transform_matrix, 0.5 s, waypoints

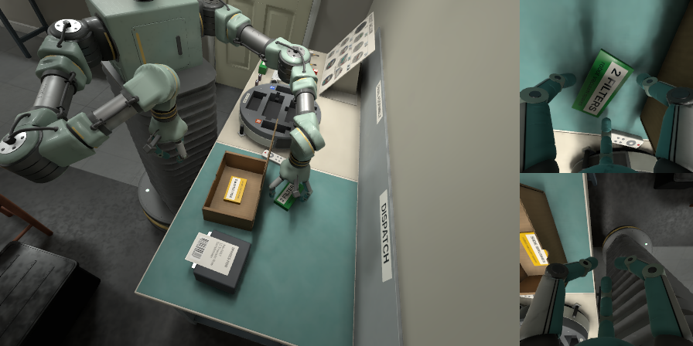R 377 -138 132, -1 0 -100, -100 -9 1, 30, tips 0 -23 147, 19 11 147, -20 11 147. L 632 115 35, 0 0 -100, -25 -97 0, 98, tips 0 57 146, 49 -28 146, -49 -28 146. Base. Camera 863 -299 710, -40 45 -80, 63 76 11
right matrix: 0.086 -0.996 -0.005 0.377 -0.996 -0.086 -0.003 -0.138 0.002 0.006 -1.000 0.132; gripper: 0.030; thumb: 0.000 -0.023 0.147; index: 0.019 0.011 0.147; middle: -0.020 0.011 0.147
left matrix: 0.968 -0.252 -0.003 0.632 -0.252 -0.968 -0.004 0.115 -0.002 0.005 -1.000 0.035; gripper: 0.098; thumb: 0.000 0.057 0.146; index: 0.049 -0.028 0.146; middle: -0.049 -0.028 0.146
base: 0.000 0.000 0.000

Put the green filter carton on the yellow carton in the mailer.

right matrix: 0.086 -0.996 -0.005 0.377 -0.996 -0.086 -0.003 -0.138 0.003 0.006 -1.000 0.132; thumb: 0.000 -0.022 0.146; index: 0.020 0.011 0.147; middle: -0.020 0.012 0.146
left matrix: 0.968 -0.251 -0.002 0.632 -0.251 -0.968 -0.003 0.116 -0.002 0.003 -1.000 0.018; gripper: 0.096; thumb: 0.000 0.054 0.146; index: 0.047 -0.028 0.146; middle: -0.047 -0.028 0.146
